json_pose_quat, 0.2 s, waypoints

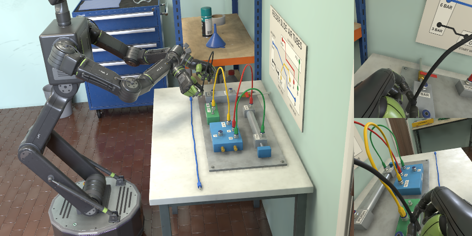R 638 -160 934, 74 -8 -67, -14 -99 -3, 1, tips 18 35 106, 18 57 107, 7 46 63, -10 43 55, -22 42 50. L 680 9 927, 29 -71 -64, -92 -39 1, 1, tips 17 -35 106, 19 -57 108, 6 -45 62, -10 -43 56, -22 -42 51. Base. Camera 575 -2080 1802, -3 89 -46, 100 0 -8
{"right": {"position": [0.638, -0.160, 0.934], "rotation": [0.014, 0.911, -0.069, 0.406], "gripper": 0.001, "thumb": [0.018, 0.035, 0.106], "index": [0.018, 0.057, 0.107], "middle": [0.007, 0.046, 0.063], "ring": [-0.010, 0.043, 0.055], "little": [-0.022, 0.042, 0.050]}, "left": {"position": [0.680, 0.009, 0.927], "rotation": [0.237, 0.756, -0.501, 0.349], "gripper": 0.001, "thumb": [0.017, -0.035, 0.106], "index": [0.019, -0.057, 0.108], "middle": [0.006, -0.045, 0.062], "ring": [-0.010, -0.043, 0.056], "little": [-0.022, -0.042, 0.051]}, "base": [0.000, 0.000, 0.000]}

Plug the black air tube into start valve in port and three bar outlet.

{"right": {"position": [0.640, -0.159, 0.934], "rotation": [0.017, 0.910, -0.067, 0.409], "gripper": 0.000, "thumb": [0.019, 0.051, 0.098], "index": [0.022, 0.040, 0.095], "middle": [0.007, 0.045, 0.062], "little": [-0.021, 0.041, 0.051]}, "left": {"position": [0.680, 0.007, 0.928], "rotation": [0.237, 0.755, -0.501, 0.350], "gripper": 0.000, "thumb": [0.018, -0.052, 0.097], "index": [0.022, -0.038, 0.094], "little": [-0.021, -0.041, 0.051]}}
